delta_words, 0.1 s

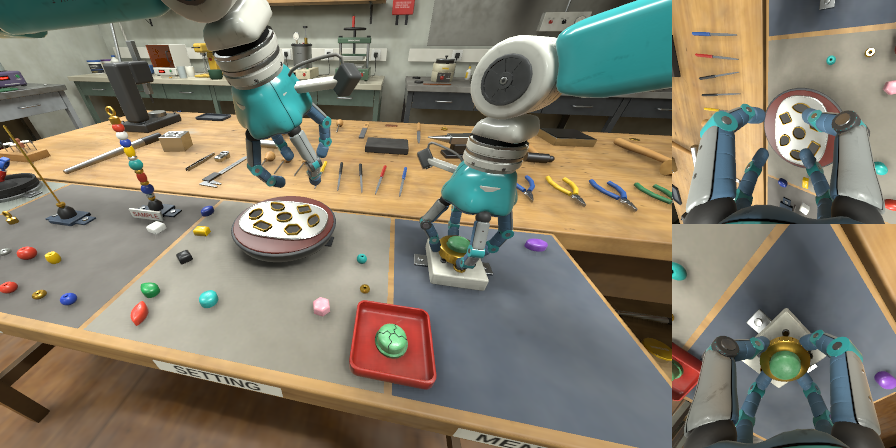R 177 244 283, -1 100 -1, 99 1 -17, 45, tips 0 -29 122, 31 0 122, 0 29 122, -27 0 122. L -50 141 339, 22 91 36, 59 17 -79, 56, tips 0 35 123, 35 0 123, 0 -35 123, -35 0 123. Base. Head 26 35. Camera 281, 0 58 81, 100 0 0

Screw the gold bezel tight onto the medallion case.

R right 1 up 2 away 1 cw 6 close 15t500530483i456499470m503460474r538499474 L right 0 open 1t500500500i500500500m500500500r500500500 B500500500 E500500
